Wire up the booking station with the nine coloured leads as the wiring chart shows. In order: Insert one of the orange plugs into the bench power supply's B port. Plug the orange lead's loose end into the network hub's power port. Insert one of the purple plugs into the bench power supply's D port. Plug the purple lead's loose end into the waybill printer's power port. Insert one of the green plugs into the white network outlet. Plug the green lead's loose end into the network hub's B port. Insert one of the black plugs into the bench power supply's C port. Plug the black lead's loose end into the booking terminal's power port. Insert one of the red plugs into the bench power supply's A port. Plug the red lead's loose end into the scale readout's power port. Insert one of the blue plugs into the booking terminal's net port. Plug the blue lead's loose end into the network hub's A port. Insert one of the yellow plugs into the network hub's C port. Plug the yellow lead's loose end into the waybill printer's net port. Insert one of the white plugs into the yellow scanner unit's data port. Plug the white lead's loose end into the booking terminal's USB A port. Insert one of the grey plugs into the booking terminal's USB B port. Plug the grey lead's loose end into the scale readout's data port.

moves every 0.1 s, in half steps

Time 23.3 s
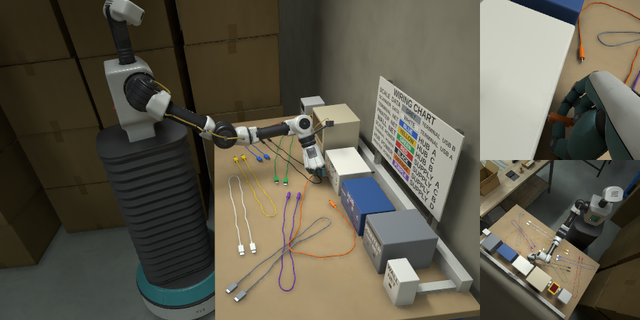C534 R566706519533593515499517401001t517534606i518556608m506545562r490543556l478541551e469658536

R505496503500502500500t504521487i504481486
R508494504502506499500t505522486i505480485
R509492505t504523486i503479485
R511492504
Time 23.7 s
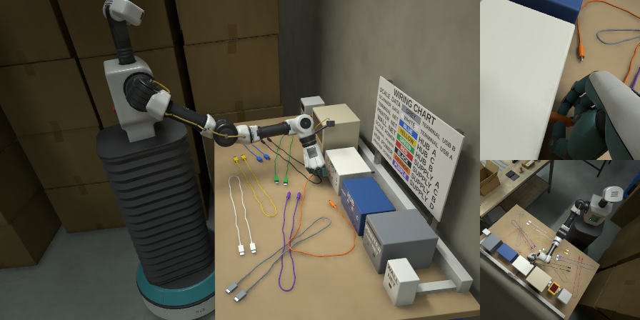C534 R567706520534593515496517402001t517535606i519556608m506545563r490543556l478541551e470656537

R512494503
R515492503
R515494503500500500500
R515492503
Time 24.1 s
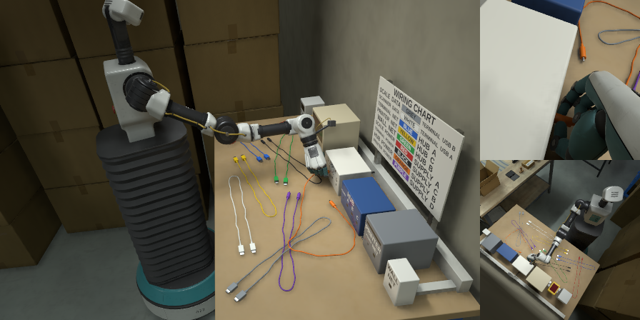C534 R568706520534593515496517402000t515536606i519556608m506545563r490543556l478541551e472654537

R512494503
R512492503
hold
R510494503t508521486m500500499
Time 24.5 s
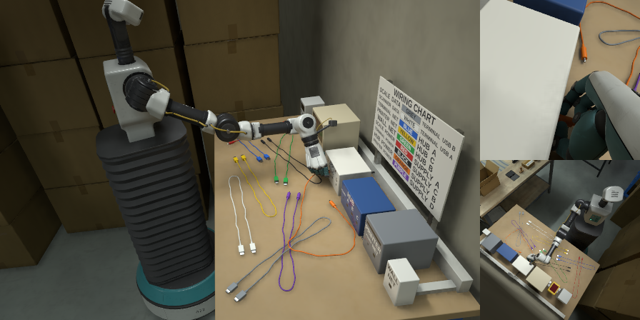C534 R568706520533593515496517402000t514536606i519556608m506545563r490543556l478541551e473652538

R501494502
R492496499t506521486
R490496500
hold
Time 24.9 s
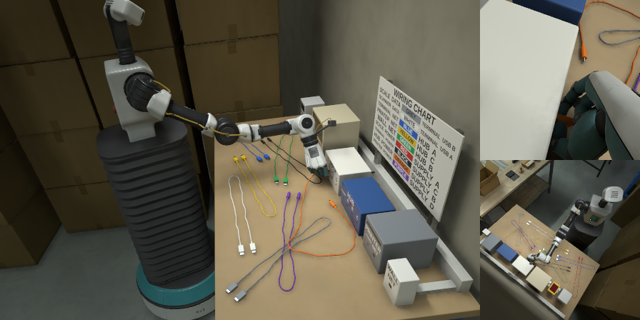C534 R568706520534593515496517402000t516535606i519556608m506545562r490543556l478541551e471655537

Rt504518489i504482488
Rt503514492i503486491m500501499r500501498l500501499
Rt502512493i502487492r500501499
Rt501507497i501493497
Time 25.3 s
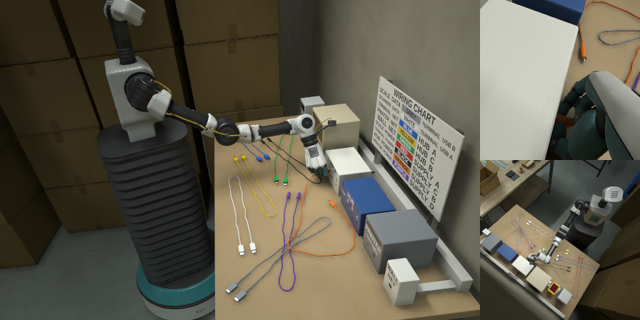C534 R568706520533593515496517402001t516535606i519556608m506545562r490543555l478542550e471656537

Rt500501500i500499500m500499501r500499501l500499501
Rt500498500i500502500
Rt500496499i500504499
Rt500493501i499509499m500499503r500499502l501499502
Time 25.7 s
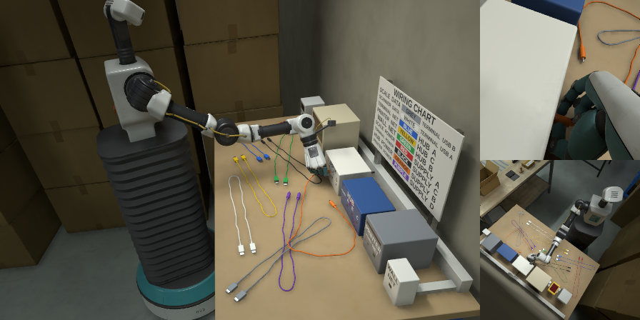C534 R567706520533593515496517402004t516533606i519559608m506545563r490543556l478541551e471656537

Rt500492501i498509499m500499506r500499504l501498503
Rt501498500i499505500m500500507r500497505l501498505
Ri499500500m500500506r500499506
Ri500499500m500500506
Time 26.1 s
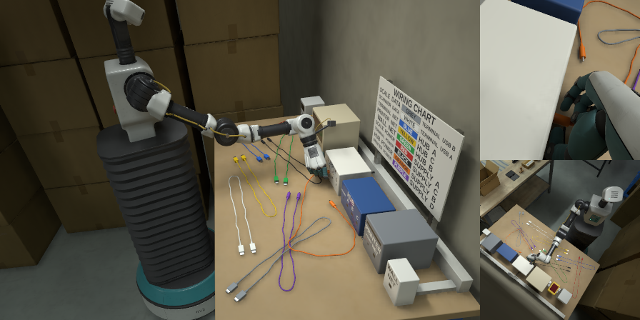C534 R567706520533593515496517402012t517527607i517566608m506544570r490540561l479539556e471656537

Ri500499500r500501503l500500502
Rr500500502
Rr500500502l500500502
hold
R497494500l501500502
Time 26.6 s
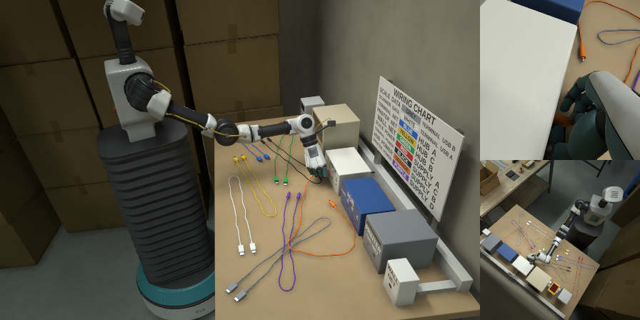C534 R567706520533593515496517402011t517528606i517565608m507544574r490541565l478539559e471656537

R494482499
R490468500
R479456499
R470452498
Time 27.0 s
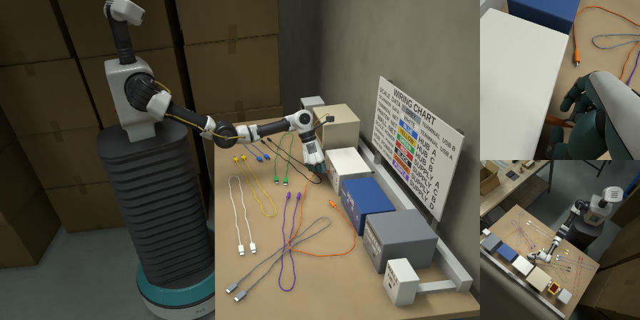C534 R565700520534593515496517402011t517528606i517565608m507544574r490541566l479539560e469658536

R470458498
R477468500
R486482501
hold
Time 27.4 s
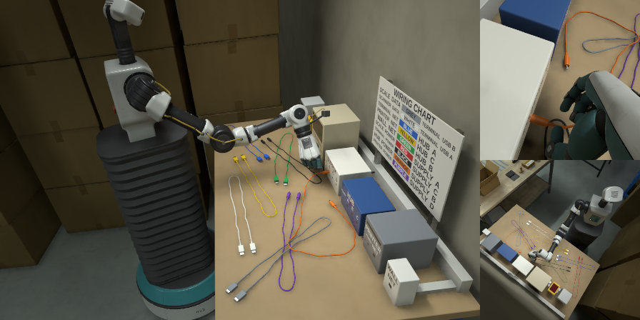C534 R562695519534593515496517402011t517528606i517565608m507544574r490541566l479539560e467661534

hold
hold
Rt501500501i500501502
Rt501494509i498509511
Rt500480517i497524517
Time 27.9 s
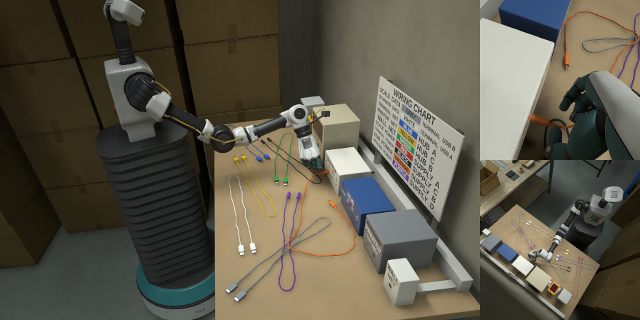C534 R561695519533593515496517402017t518525612i516571616m506544574r490541566l479539560e467662534

Rt499468516i498532513
Rt500467508i500526505
Rt498479500i501514499
Rt498490498i501507498
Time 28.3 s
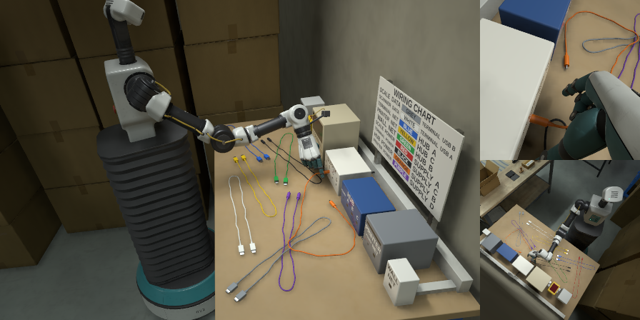C534 R561695519533593515496517402068t517490624i515603625m506544574r490541566l479539560e467661534

hold
hold
R485494484499500498500t500511501i500483502
R471492464496502498500i500481502
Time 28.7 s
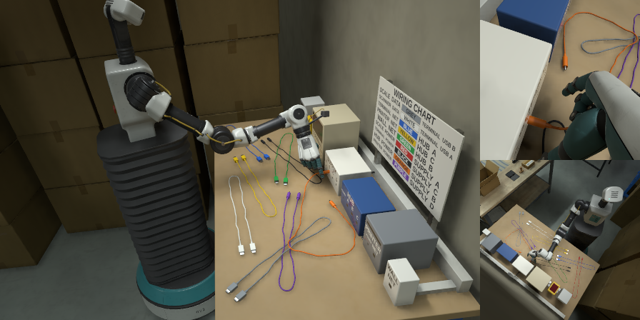C534 R560694517534593514496517401061t515494624i515596625m506544574r490541566l479539560e466662533

R456492441493504498500t500515501i500484501
R446492425493504498500t500512500i500488500
R437492414492504496500t499513500i499488500
R434490407492506496500t499513500i499488500
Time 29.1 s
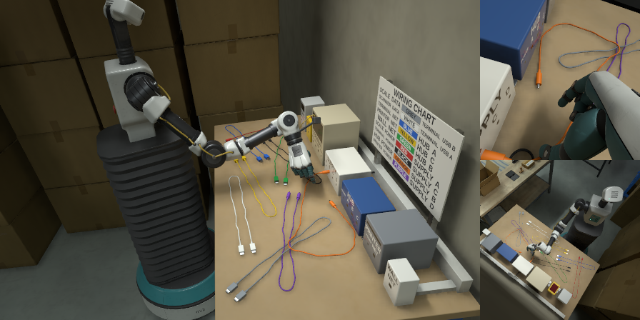C534 R549694502536593508493512401036t515510624i515578625m506544574r490541566l479539560e458670520

R430490405490506497500t500511500i500488500
R431490404490506497500t500510500i500487500
R433490405490506497500t501509500i501487500
R433490405492506496500t500510500i500494500
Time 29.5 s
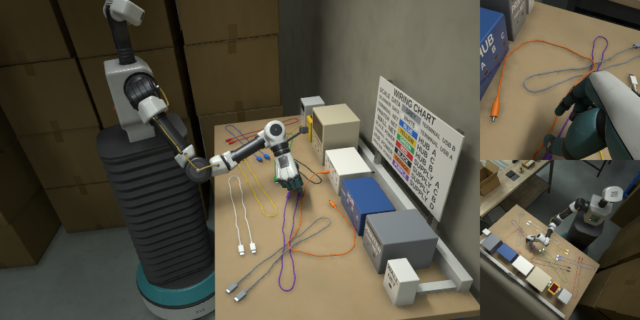C534 R536692482539592501489505401016t515522625i515563626m507544574r490541566l479539560e445673498

R435490411492504496500t500510500i501494500
R442490421493504498500t500511500
R454490439494504499500t500505499i501491498l500500499
R468492459494504499500t500503500i500499500l499500500
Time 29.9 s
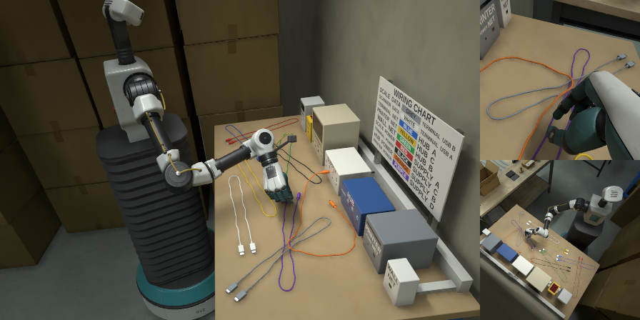C534 R525691466541591495486501401002t515532624i516556625m507544574r490541566l479539559e433662474

R484496480t501506498i501494498l500500499
Rt501516495i502487495m500500497r500500497l500501498
Rt500503499i500498499m499500500r499500500l501500500
Rt499496502i499507502m500500501r500500501l500500501
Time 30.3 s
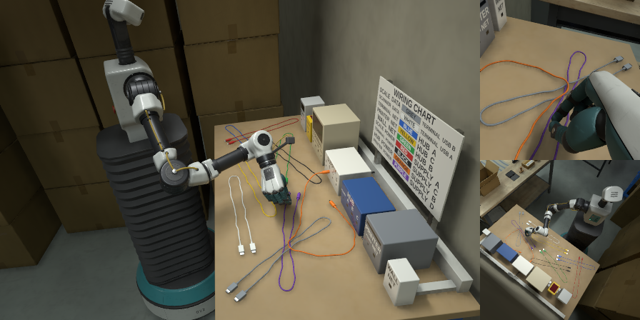C534 R524691465541591494486500401000t516539623i517552623m506544573r490540565l479539558e431658469

Rm500500502
hold
B500499501
B497495509
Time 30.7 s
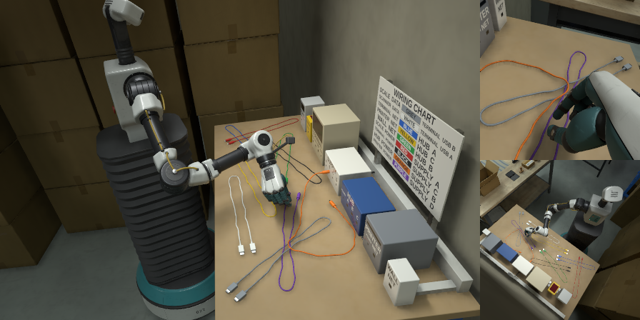C534 R524691465541591494486500401001t515534625i516558625m506544574r490541566l478539559e431658469

B494487523
B490478537
B487471547
B486469551
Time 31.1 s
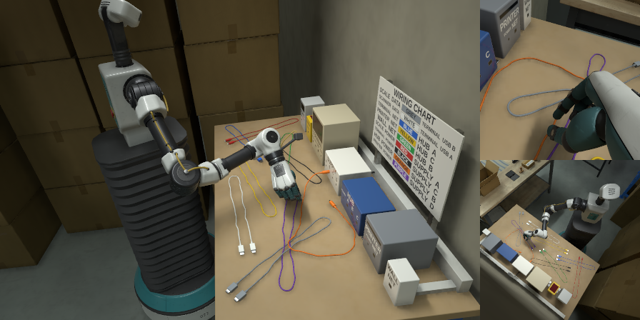C534 R535691470541591499497500400001t515534625i516558625m506544574r490541566l478539559e440658465

B488472548
B490477539
B494486524
hold
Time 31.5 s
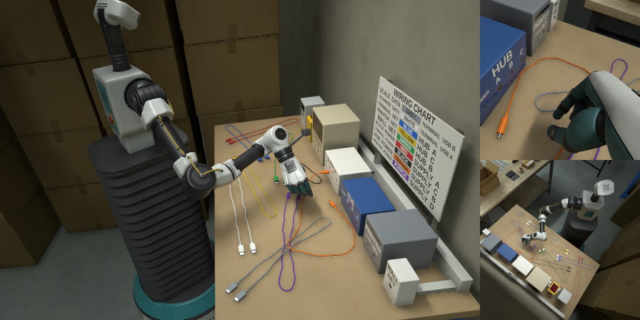C534 R544691476541591503507500400001t515534625i516558625m506544574r490541566l478539559e452659462

hold
hold
R500498500
hold
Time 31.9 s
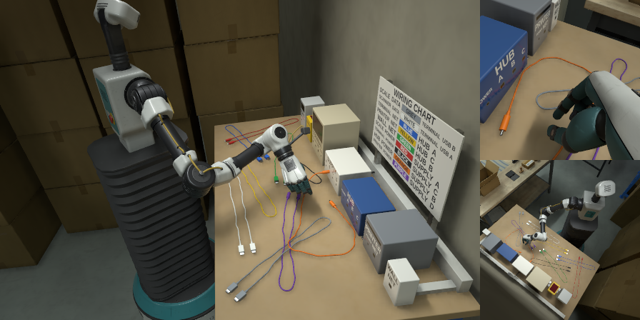C534 R543691477541591503507500400001t515534625i516558625m506544574r490541566l478539559e452659462

hold
hold
hold
R510504503
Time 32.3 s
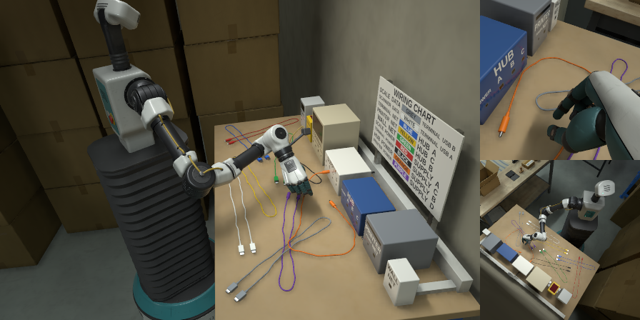C534 R544691477541591503507500400001t515534625i516558625m506544574r490541566l478539559e452658462

R524514501
R540524502
R545528502
R541526503
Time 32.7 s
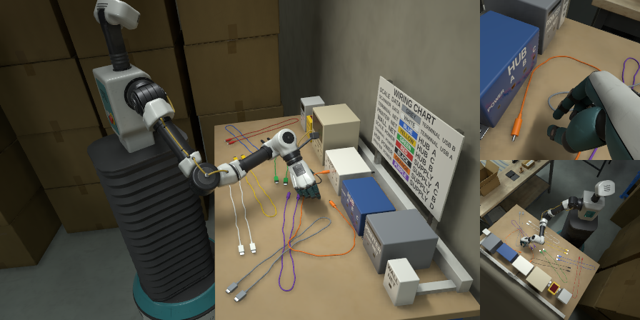C534 R552696477540591503507500400001t515534625i516558625m506544574r490541566l478539559e455665472

R530518502
R514506502
hold
hold
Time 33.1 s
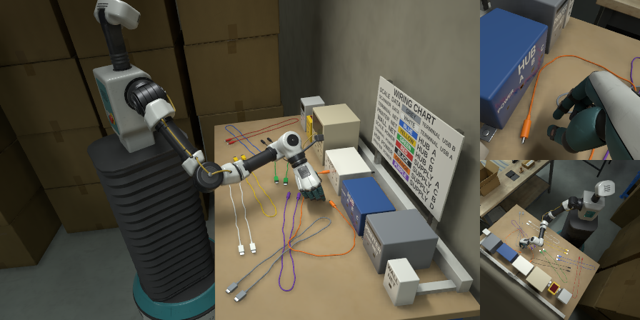C534 R555698477541591503507500400001t515534625i516558625m506544574r490541566l478539559e457667477

R518504504
R541514506
R561526513
R568534515
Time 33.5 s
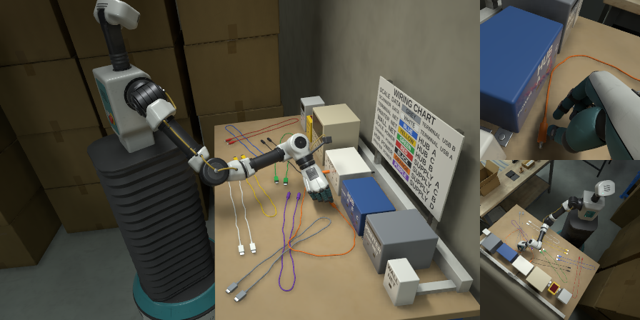C534 R564703478540591503507500400001t515534625i516558625m506544574r490541566l478539559e461668486

R550534514
R523530507
R506520501
R499510498
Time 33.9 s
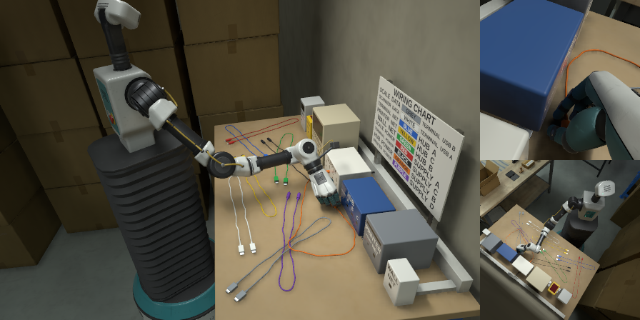C534 R569709479541591503507500400001t515534625i516558625m506544574r490541566l478539559e467667495

R493502501
R483500501
R470496501
R460496498
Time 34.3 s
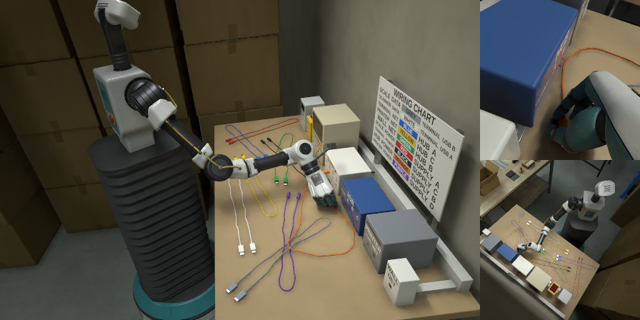C534 R565709479541591503507500400001t515535625i516558625m506544574r490541566l478539559e464669493

R453496496
R456496496
R462496497
R473496498
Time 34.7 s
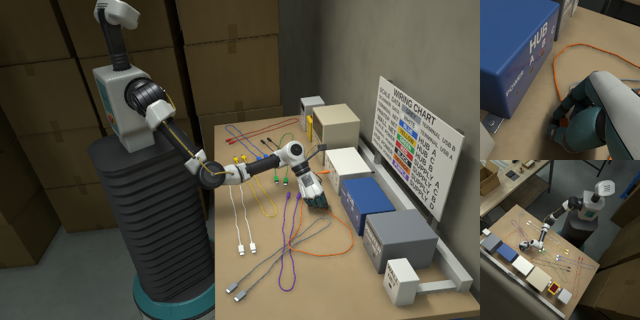C534 R558709479541591503507500400001t515535625i516558625m506544574r490541566l478539559e457671485

R484488500
R494476499
R500444503
R498420501
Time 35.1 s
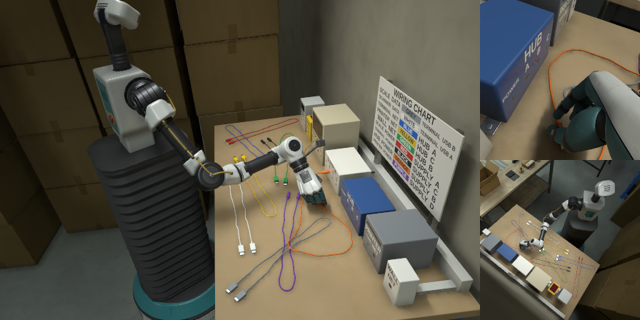C534 R557702479541591503507500400001t515535625i516558625m506544574r490541566l478539559e457670482

R498434501
hold
hold
hold
hold
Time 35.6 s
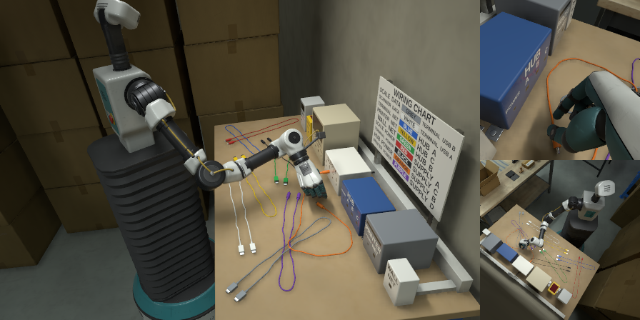C534 R557697478541591503507500400001t515535625i516558625m506544574r490541566l478539559e458667480

hold
Rt500495501i499508502
Rt499481503i498523503
Rt500467501i498537500
Rt500462498i499538497
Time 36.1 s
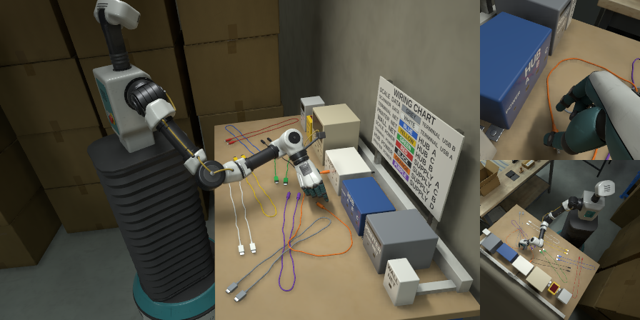C534 R557697478541591503507500400030t514517627i514580628m506544574r490541566l478539559e458667480

Rt501470496i501525496
hold
hold
hold
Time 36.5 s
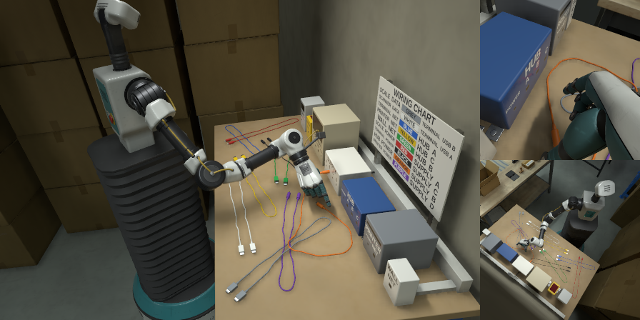C534 R557697478541591503507500400071t515488623i515605624m506544574r490541566l478539559e458667480

R500490516500490500500t500505501i500491501
R502484534500480500500t500515501i500483499
R504478553500468500500t500516499i500485497
R505476567498458501500t499513495i500486487
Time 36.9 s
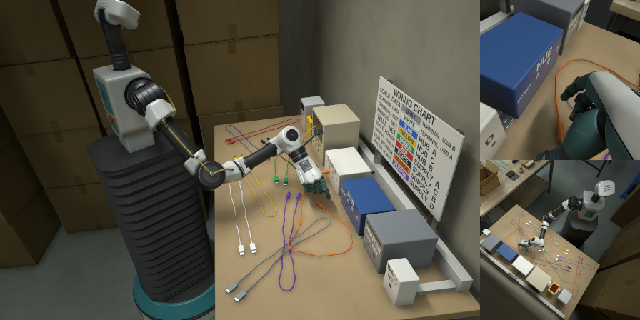C534 R557695485540591508519500402050t516501624i515589623m506544574r490541566l478539559e458668480

R507472576498450501500t500510489i501488484
R507470583500446503500t500511485i501489488
R507468586501444502500t501511487i501490494
R509470585500444500500t501513492i501490499
